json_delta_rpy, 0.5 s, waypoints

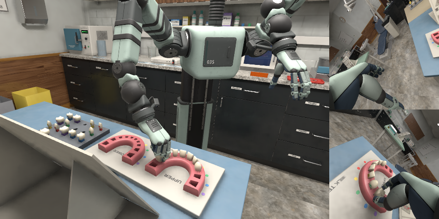R 478 -325 50, 0 1 -100, 83 55 0, 11, tips 15 23 104, 13 54 105, 6 38 52, -9 36 46. L 471 46 230, 0 0 -100, -100 0 0, 81, tips 13 10 103, 18 -89 104, 3 -89 105, -11 -90 102. Base. Camera 933 -408 395, -90 19 -39, 20 98 2

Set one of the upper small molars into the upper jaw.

{"right": {"position": {"x": 0.5, "y": -0.7, "z": -0.6}, "rotation": {"roll": 0.0, "pitch": 0.0, "yaw": -0.1}, "grip": 0.16, "thumb": {"thumb_x": 0.0, "thumb_y": -1.3, "thumb_z": 0.0}, "index": {"index_x": 0.0, "index_y": 1.1, "index_z": 0.0}, "ring": {"ring_x": 0.0, "ring_y": 0.0, "ring_z": -0.1}}, "left": {"position": {"x": 0.5, "y": -0.5, "z": -0.3}, "rotation": {"roll": 0.0, "pitch": 0.1, "yaw": 0.0}}, "base": {"forward": -0.2, "left": 0.0, "turn_left": 0.0}}
